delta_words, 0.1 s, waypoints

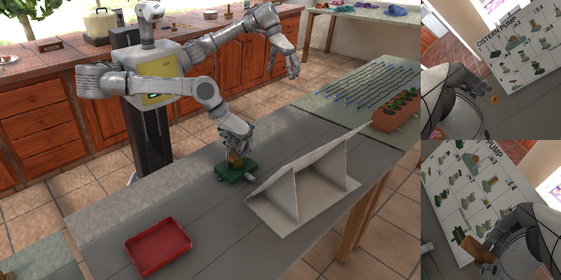R 71 552 730, -4 100 3, 92 5 -39, 17, tips 16 32 134, 25 66 135, 7 65 135, -11 47 60. L 275 441 1120, 0 100 0, -64 0 77, 104, tips 9 10 133, 25 -112 135, 6 -113 135, -11 -113 131. Base. Camera 765, -2 57 82, 100 3 0

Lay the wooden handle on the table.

R left 2 down 37 near 43 cw 6 tipleft 1 close 14t499516495i499492497m499493497r500500500 L near 1 tipaway 0 B500500500
